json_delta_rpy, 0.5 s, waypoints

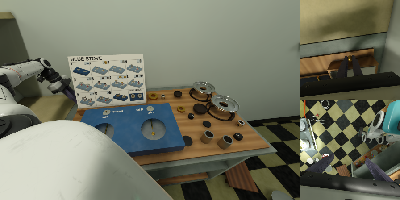R 221 -380 211, 0 0 -100, 0 100 0, 128. L 208 765 63, 19 -18 -96, 68 73 0, 17. Base. Head 40 41. Camera 135 54 519, 57 48 -66, 64 -76 0

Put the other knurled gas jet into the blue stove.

{"right": {"position": {"x": -0.2, "y": -0.2, "z": 0.0}}, "left": {"position": {"x": -89.9, "y": -74.4, "z": 59.9}, "rotation": {"roll": -0.1, "pitch": 0.0, "yaw": 0.0}, "grip": 0.00}}
